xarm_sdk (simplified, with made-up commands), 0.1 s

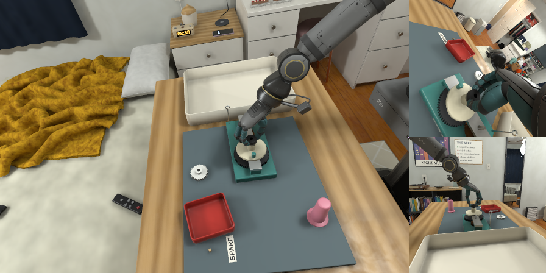R 580 52 109, -1 -2 -100, 96 28 -2, 21, tips 13 23 104, 20 57 105, 4 57 105. Base. Camera 669 484 634, 6 -66 -75, -99 7 -14
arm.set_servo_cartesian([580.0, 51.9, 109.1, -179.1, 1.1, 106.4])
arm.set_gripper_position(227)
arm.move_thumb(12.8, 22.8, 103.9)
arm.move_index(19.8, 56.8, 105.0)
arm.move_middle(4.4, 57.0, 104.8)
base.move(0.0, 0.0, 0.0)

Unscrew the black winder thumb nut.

arm.set_servo_cartesian([581.2, 52.1, 110.4, -179.6, 0.1, 136.9])
arm.set_gripper_position(73)
arm.move_thumb(14.3, 46.7, 95.0)
arm.move_index(18.1, 44.4, 101.3)
arm.move_middle(4.4, 44.0, 99.8)
base.move(0.0, 0.2, 0.0)
